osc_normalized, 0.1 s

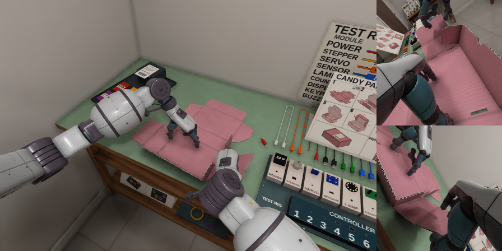R 648 -132 890, 38 -27 -88, 88 40 26, 41, tips 23 15 144, 22 98 145, 9 54 93. L 745 114 820, 1 0 -100, -6 100 0, 69, tips 23 3 153, 18 -119 154, 9 -54 91. Base. Camera 204 -183 1558, 62 31 -72, 46 -89 1

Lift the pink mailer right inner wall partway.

[0.018, 0.106, 0.070, -0.077, 0.012, 0.001, 0.39, 0.000, 0.000, 0.000, 0.000, 0.000, 0.000, 0.000, 0.000, 0.000, 0.000, 0.000, 0.000, 0.000, 0.000, 0.000, -0.11, 0.000, 0.000, 0.000, 0.000, 0.000, 0.000, 0.000, 0.000, 0.000, 0.000, 0.000, 0.000]
